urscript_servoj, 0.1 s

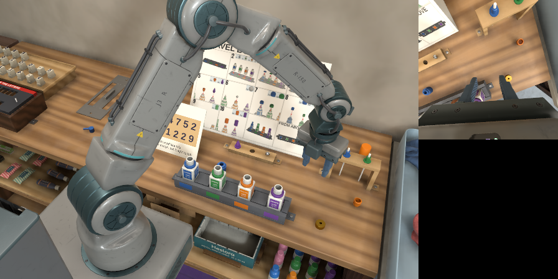R joints 27 31 -22 106 21 41 -42, 443 -346 144, 10 -3 -99, -31 -95 0, 46. Torso joints 527. Base. Camera -251 -364 832, 66 31 -68, 42 -91 0
servoj([0.4646, 0.5485, -0.3754, 1.8416, 0.3697, 0.7191, -0.7315])
rq_move(149)
set_torso([0.527])
set_base([0.000, 0.000, 0.0000])

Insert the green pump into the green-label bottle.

servoj([0.5036, 0.6692, -0.3674, 1.6015, 0.3733, 0.8360, -0.7069])
set_base([0.000, 0.000, -0.0001])
